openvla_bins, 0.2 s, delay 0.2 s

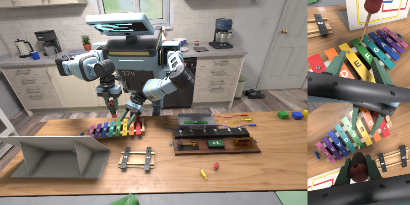R -215 26 794, 4 86 51, 98 7 -19, 32. L -169 113 903, -50 83 -25, -77 -30 56, 60. Base. Camera 637, -5 -85 -53

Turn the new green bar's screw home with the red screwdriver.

128 128 127 132 200 173 1 128 128 128 128 128 128 139 128 128 128
